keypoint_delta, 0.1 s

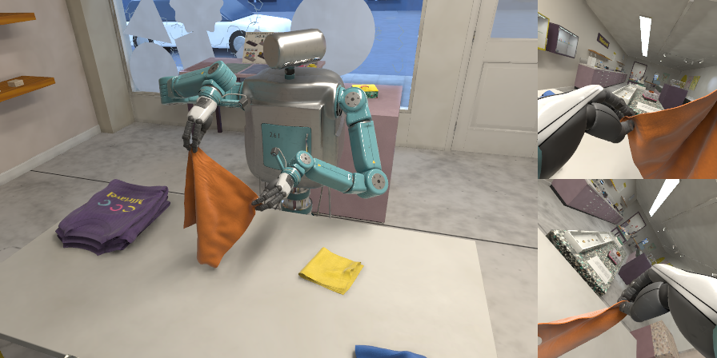R -220 421 966, -30 93 -21, -27 -30 -91, 0, tips 13 46 122, 22 52 125, 4 53 124. L -59 605 958, -83 41 -37, -29 24 93, 0, tips 16 -50 119, 25 -55 125, 5 -54 123. Base. Camera 1618, -2 48 88, 100 4 0

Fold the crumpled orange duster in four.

R484506502519503490518503490t506526486i498480490m501491495 L508478481507518509504517508t503482490i495519490m500507496
